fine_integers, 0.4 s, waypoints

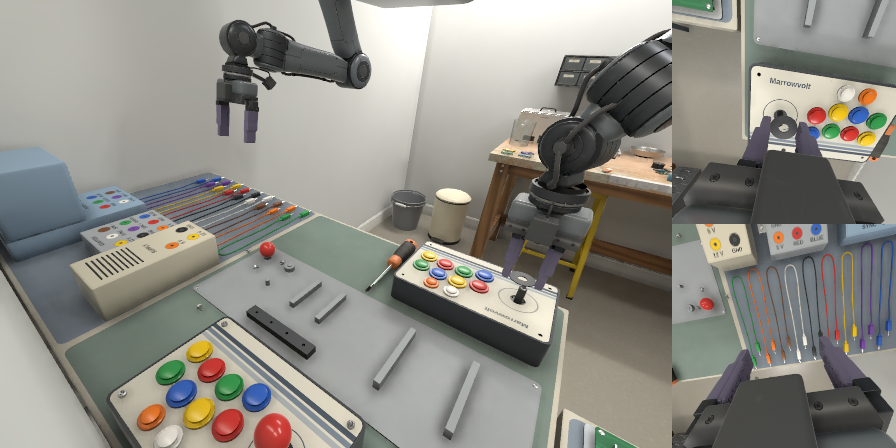R 275 -289 223, 17 0 -99, 0 -100 0, 94. L 242 388 106, 0 0 -100, -4 -100 0, 37. Base. Camera 750 375 400, -71 -51 -48, -60 80 4
27453,-28894,22258,-31281,-32,-2644,9400,24245,38846,10601,-31389,593,-10,3690,0,0,0

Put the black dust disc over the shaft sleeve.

27503,-28969,22266,-31298,-36,-2655,9400,23775,39527,10303,-31382,38,-1,3211,6,2,2
